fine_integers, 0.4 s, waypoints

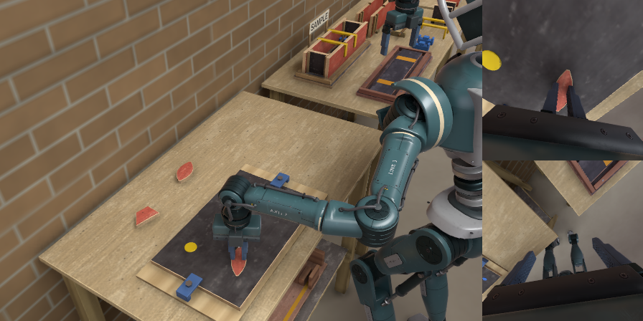R 408 -84 1142, 0 0 -100, 0 -100 0, 110. L 92 674 894, 1 0 -100, -54 -84 0, 17. Base. Camera -598 1002 1790, 70 -35 -62, -47 -88 -3
40839,-8406,114162,-31402,10,9,11000,9181,67412,89391,30132,-8876,144,1731,0,0,0

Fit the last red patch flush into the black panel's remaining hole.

40823,-8343,114194,-31410,8,6,11000,7939,67931,89467,30059,-8856,95,1227,0,0,0
